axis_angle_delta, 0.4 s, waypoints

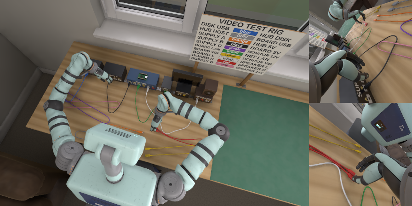R 417 -86 809, 0 1 -100, -94 34 0, 20, tips 13 23 105, 20 55 105, 5 56 105. L 596 279 850, 6 0 -100, 2 100 0, 20, tips 13 -23 105, 20 -56 105, 5 -56 106. Base. Camera 169 -156 1792, 36 11 -93, 27 -96 -1

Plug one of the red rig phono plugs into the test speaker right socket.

right position: 0.8 -0.4 -2.3; rotation: -0.10 -0.98 -0.18 0.2; gripper: 2.0; thumb: 0.0 -0.1 0.0; index: 0.0 0.0 0.0
left position: 0.0 0.0 0.0; gripper: 2.1; thumb: 0.0 0.0 0.0; index: 0.1 -0.1 0.0; middle: 0.0 0.0 0.0
base: 0.0 0.0 0.0
